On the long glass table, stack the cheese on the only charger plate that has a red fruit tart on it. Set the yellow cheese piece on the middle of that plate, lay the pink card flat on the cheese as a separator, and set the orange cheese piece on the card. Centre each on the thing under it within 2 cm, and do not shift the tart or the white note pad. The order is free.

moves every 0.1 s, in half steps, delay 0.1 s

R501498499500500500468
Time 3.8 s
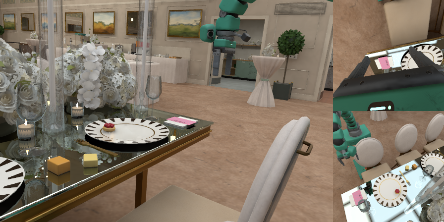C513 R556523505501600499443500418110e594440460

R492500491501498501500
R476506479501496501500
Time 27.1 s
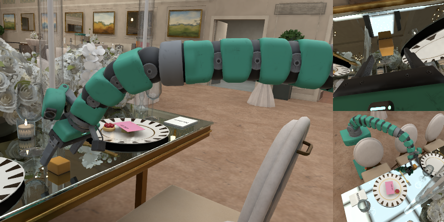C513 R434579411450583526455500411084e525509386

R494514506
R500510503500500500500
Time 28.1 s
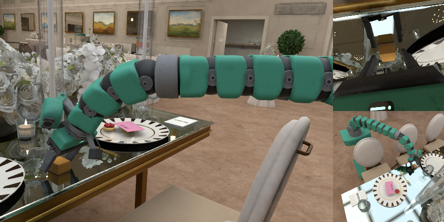C513 R433583412450583526455500411044e524513387

R501494499
hold
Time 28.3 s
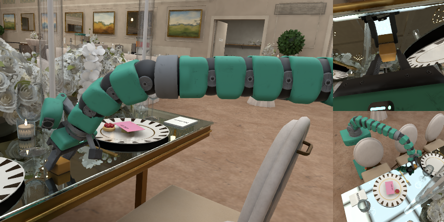C513 R433583412450583526455500411044e524513387

hold
hold
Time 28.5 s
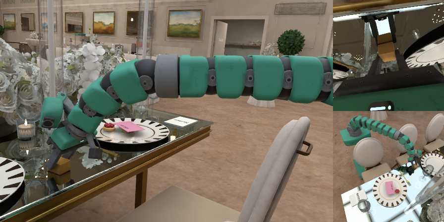C513 R433582412450583525455500411036e524513387

R501498499500500500496
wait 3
R508478503
R516458510
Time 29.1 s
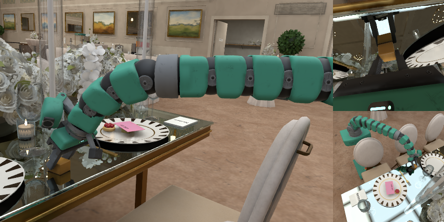C513 R433582412450583525455500411036e525511387

R530442533
R537438560
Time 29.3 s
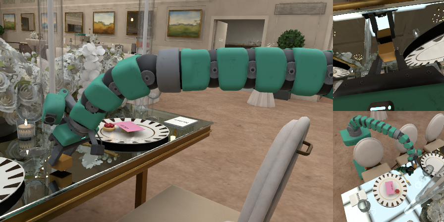C513 R435578413450582526455500411036e527503389

R548448582
R545458591499502499500
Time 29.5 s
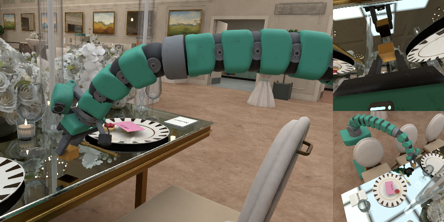C513 R439571421449582526455500411036e530494395

R545470599
R546476603
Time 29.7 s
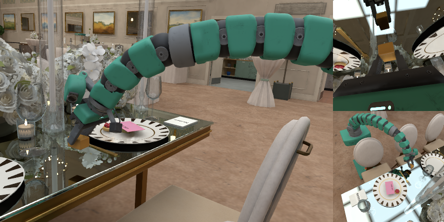C513 R444568430449582526454500411036e533489403

R542482602500502500500
R542482605
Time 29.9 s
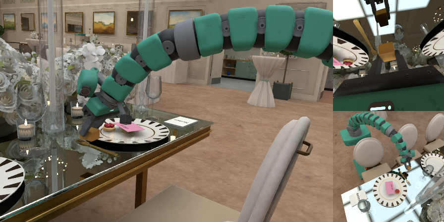C513 R448567441450583526454500411036e536487410

R541486603500504500500
R542488605
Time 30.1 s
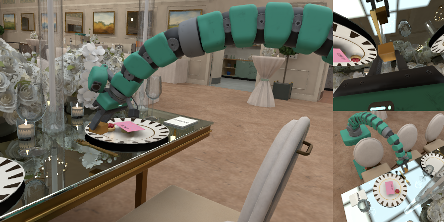C513 R453565452450582526453500412036e539485418

R541492603501502499500e524504564
R539494605501502499500
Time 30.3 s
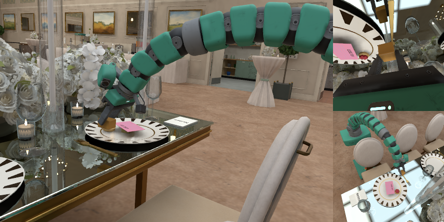C513 R457564463450583527452499412036e541485425

R536498605
R536498608501502501500
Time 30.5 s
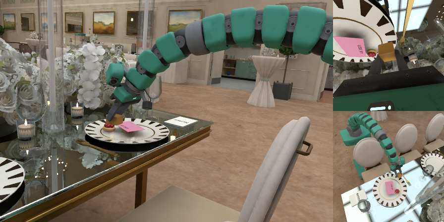C513 R461564474451583527451500413036e543486432

R534504599
R531514593
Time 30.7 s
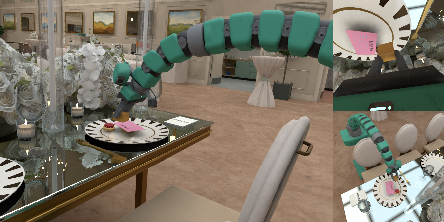C513 R464564485451583528451500413036e546489439

R522526574
R514532554
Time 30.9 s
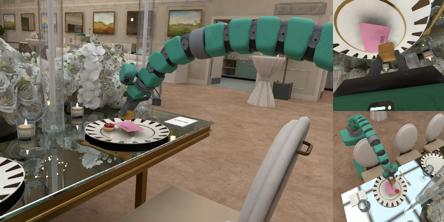C513 R467567495451583527451500413036e547493445

R506526531
R501518513
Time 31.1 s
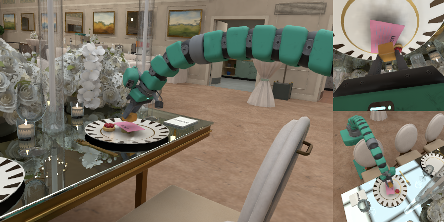C513 R468570500451583527451500413036e547496447

R500510503
R501502499
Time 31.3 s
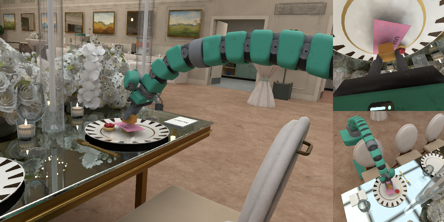C513 R468572501451582528451500413036e546498448

hold
hold
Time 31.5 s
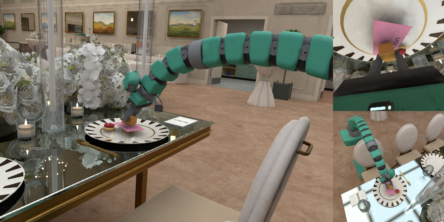C513 R468573501451582528451500413036e547498448

hold
hold
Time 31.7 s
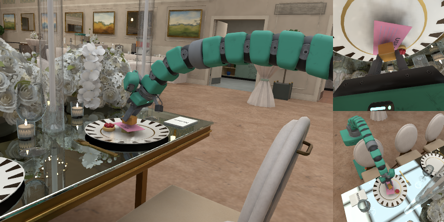C513 R468573501451582528451500413036e546498448

R501498499
hold
R501498499
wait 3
R501498499
R501502499
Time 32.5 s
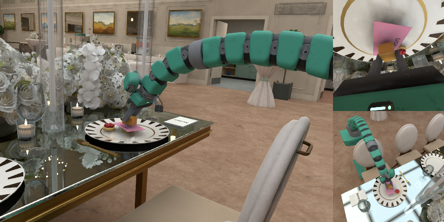C513 R468573500451582528451500413036e546498448

R501506499
R501506499
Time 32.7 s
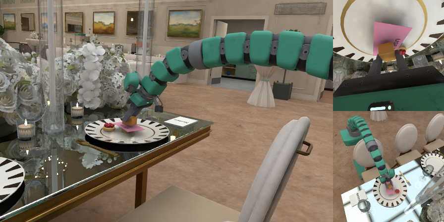C513 R468574500451582528451500413036e546498448

R501506499
R501506499
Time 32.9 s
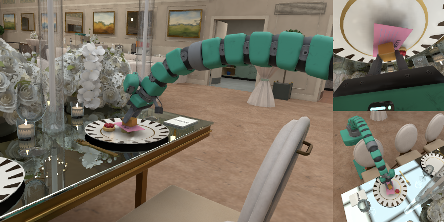C513 R468575500451582528451500413036e546499448

R501506499
R501496499
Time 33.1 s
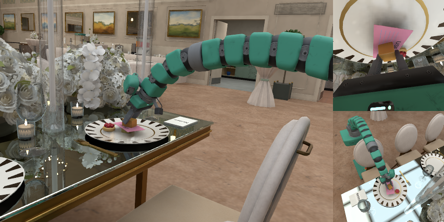C513 R468575500450582528451500413036e546499448

hold
hold
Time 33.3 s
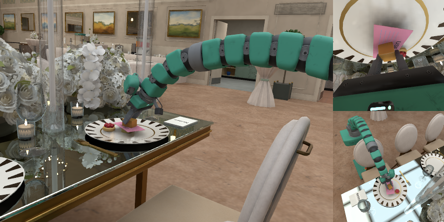C513 R468575500451582528451500413036e546499448

hold
hold
